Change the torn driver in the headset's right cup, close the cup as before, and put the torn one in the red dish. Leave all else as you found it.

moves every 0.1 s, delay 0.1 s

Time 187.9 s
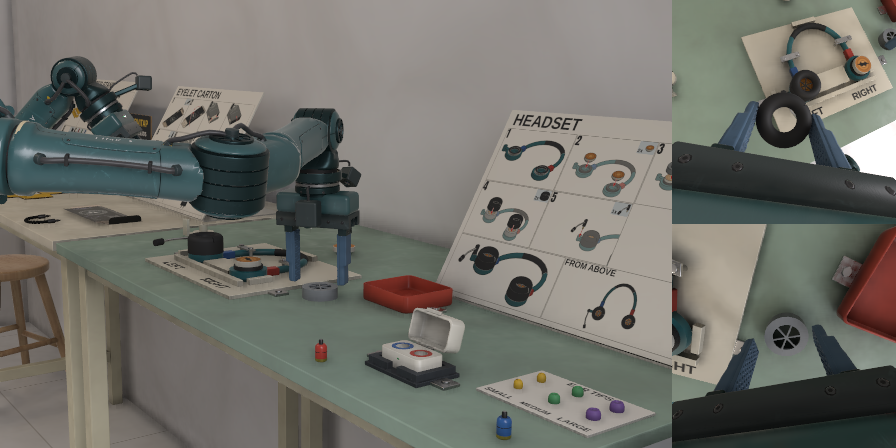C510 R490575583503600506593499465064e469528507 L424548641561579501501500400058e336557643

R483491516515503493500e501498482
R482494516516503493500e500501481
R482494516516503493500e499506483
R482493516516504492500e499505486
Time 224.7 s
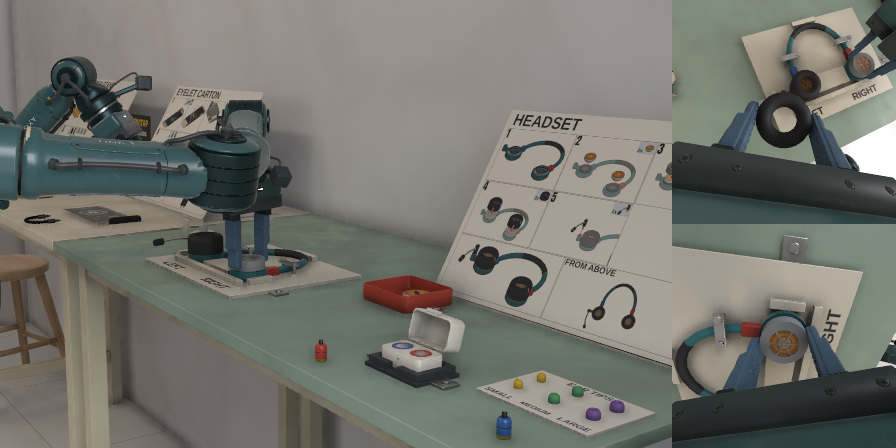C510 R463576602499600499439499421051e465531528 L424548641561579501501500400058e337558643

R500500499500512499500
R500500500500509499500
R500500500500506499500
R500500499500505499500
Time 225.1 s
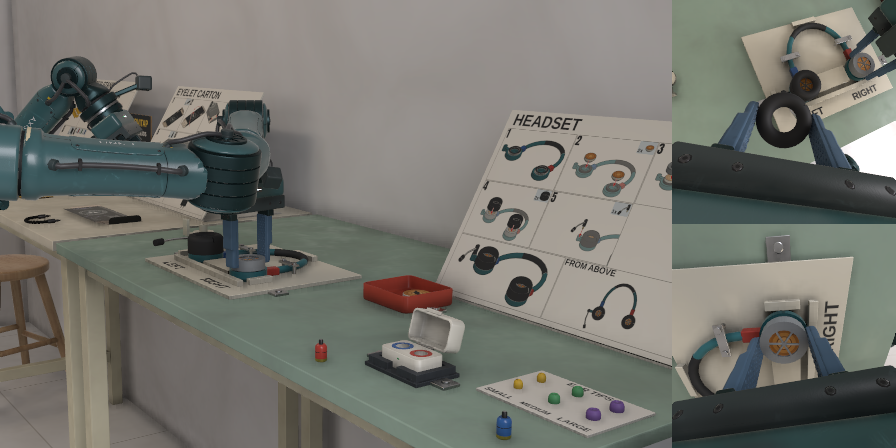C510 R463576602499600500428499431051e465531528 L424548641561579501501500400058e337558643

R500500499501505499500
R500500499501506500500
R500500500500505499500
R500500500500505499500
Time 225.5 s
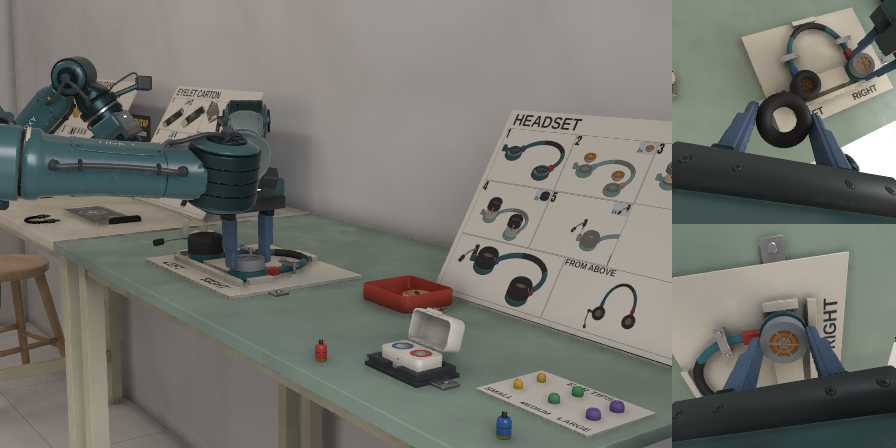C510 R463576602499600500424499435051e465531528 L424548641561579501501500400058e337558643

R500500500500500500500
hold
hold
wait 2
R500500499500499501513
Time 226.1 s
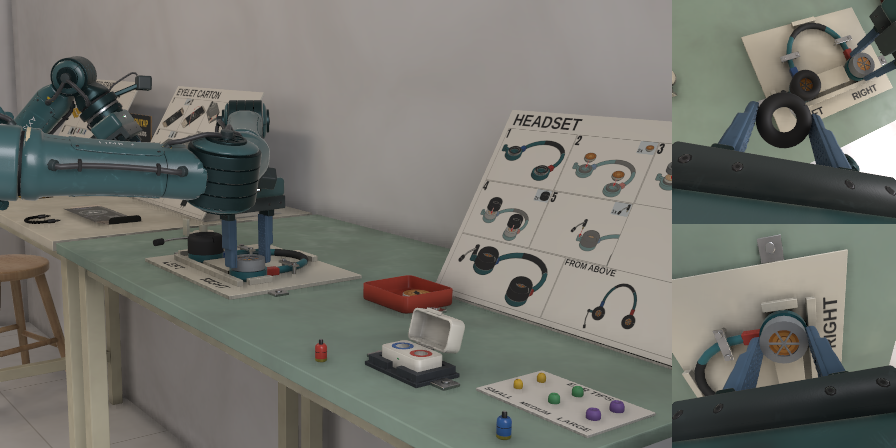C510 R463576602500600500423500436051e465531528 L424548641561579501501500400058e337558643

hold
hold
hold
R500496501
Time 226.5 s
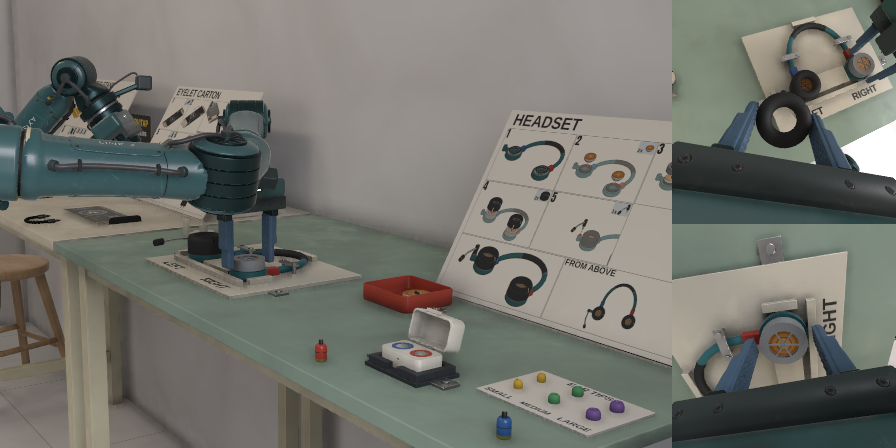C510 R463576602499600500424499435064e465531528 L424548641561579501501500400058e337558643

R500489501
R501480497501498499500 L502501498
R504472490501496496500 L507502493500501500500
R507472482501492494500 L516503485500503500500
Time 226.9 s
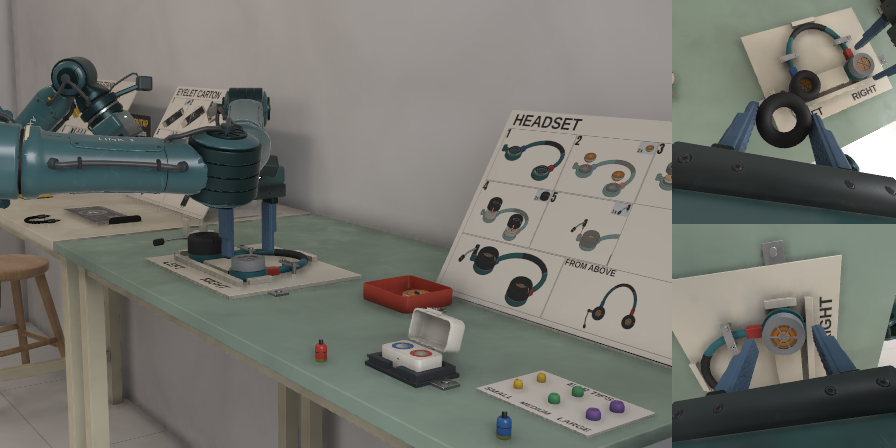C510 R464568600502600501426502433064e466527526 L425549639561579501501500400058e338558643

R510480475502488492500 L525505477500504500500
R512488470502487490500 L531507471500505500500
R513490470502486489500 L535508467500505500500
R512490470502485489500 L536508465500506499500e529498481
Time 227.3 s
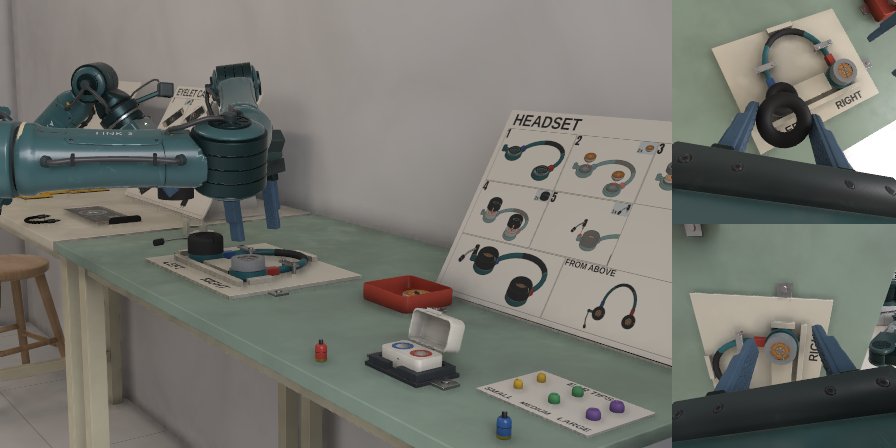C510 R469561588516599506442514420064e469524512 L438552627560580496494500400058e348557638

R512490470502486490500 L537508465500506499500e528498479
R512490471502486490500 L537508465500506500500e527495479
R512490471503486489500 L536508466500506500500e527493478
R512491471503486489500 L533509469500505499500
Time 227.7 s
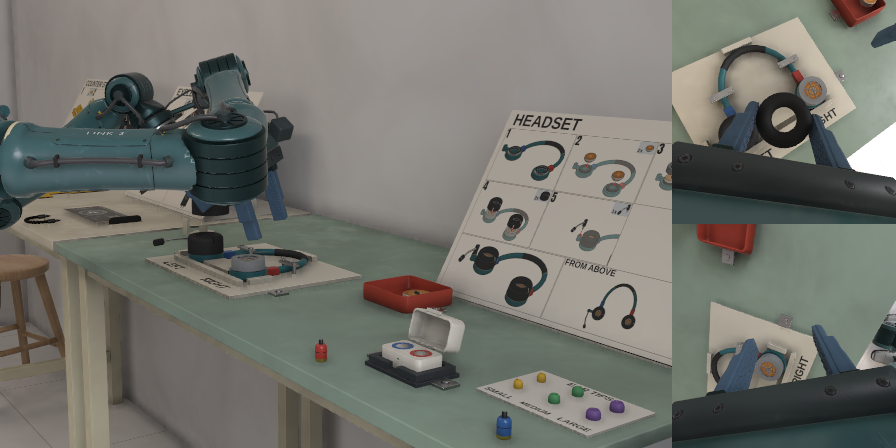C510 R474556575529594515464526410064e469523495 L454555612560580491484500401058e360555628

R512490470502486490500 L528511474500504499500
R512490471502486490500 L521513480500503500500
R511489471502486489500 L515515486
R510490473502487490500 L510516490
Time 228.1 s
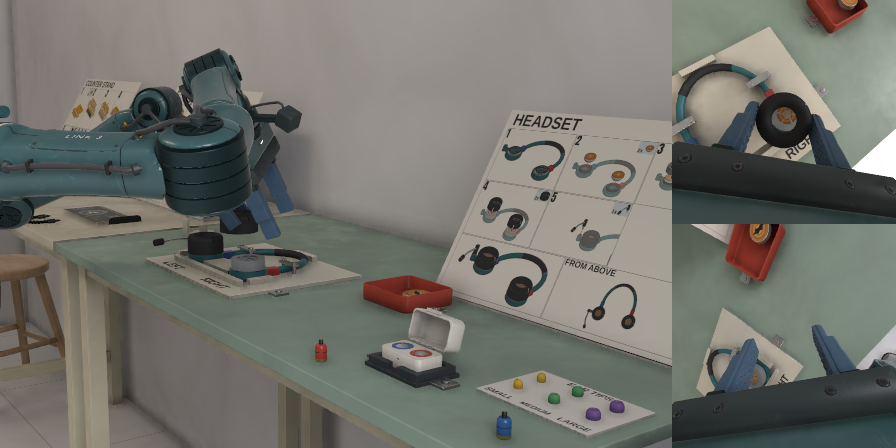C510 R480552562540588526488533406064e465523476 L464561603559580488480500402058e366554622

R508493478501490493500 L507515493
R506495485501493495500 L505511496
L502506498
hold
